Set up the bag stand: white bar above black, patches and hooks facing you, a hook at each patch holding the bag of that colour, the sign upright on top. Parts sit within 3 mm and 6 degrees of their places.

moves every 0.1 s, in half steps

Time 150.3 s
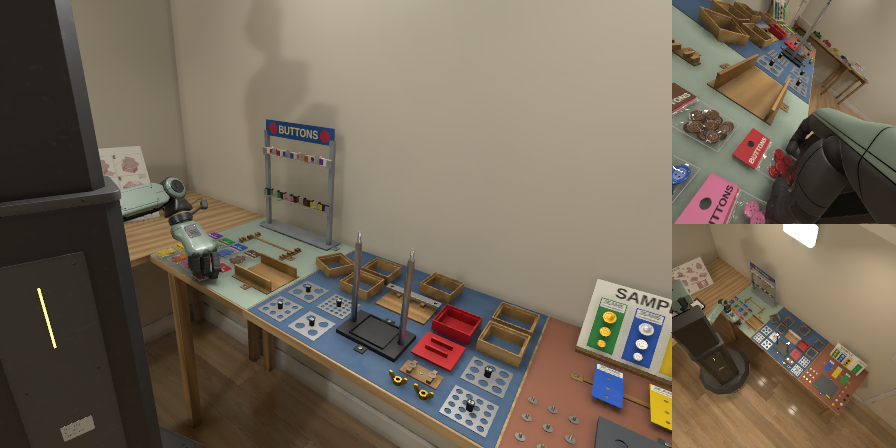C521 R410637489500600501575501433024t522526629i523585630m508552585r486548575e353566427

R498504499r500501498
R499490497503500495500m500500498r500501498
R499474497510500490500i500497499
R499466506509500491500t500504499i500496498m500501498r500501498
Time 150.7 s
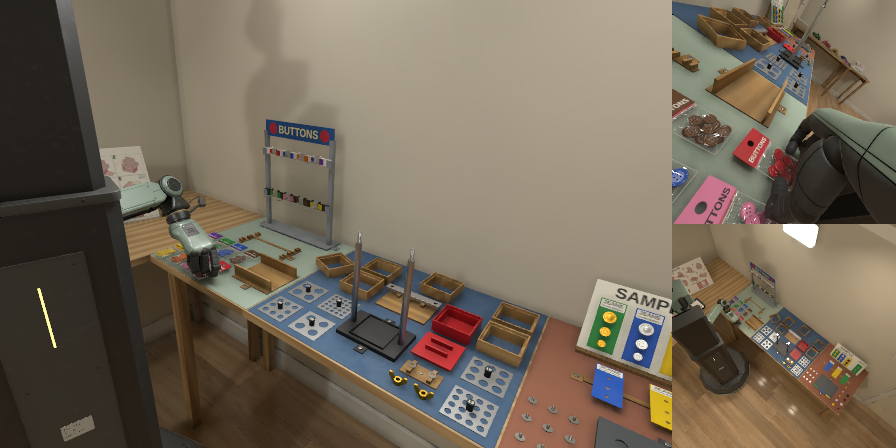C521 R410635489502600503575500433023t522526629i523585631m508553582r486550573e352567424

R500466516506500494500
R508458536t500505498i501494498m500500497r500501497
R511446554505498496500m500500497r500501497
R514440567513498489500
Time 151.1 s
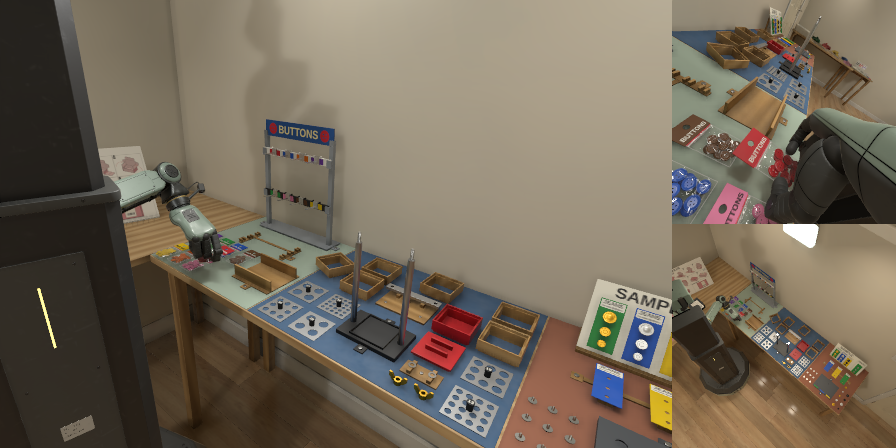C521 R411626495507599508575500434024t522527629i522585630m508553579r486551570e353566428

R513440568521498482500m500501498
R514440571528498479500
R514442571529498477500
R515444572530498475500
